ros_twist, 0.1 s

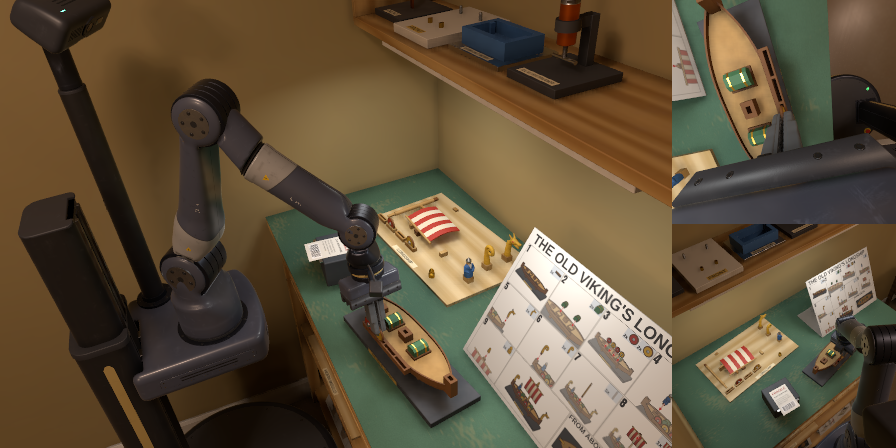R 369 -260 102, 1 -18 -98, -99 -11 1, 4. Base. Camera 97 -1007 891, 23 80 -56, 93 -35 -12

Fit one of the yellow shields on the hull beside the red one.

twist: {linear: {x: 0.000, y: 0.000, z: -0.030}, angular: {x: 0.00, y: 0.00, z: 0.00}}
gripper: {position: 0.004}
cmd_vel: {linear: {x: 0.000, y: 0.000}, angular: {z: 0.00}}
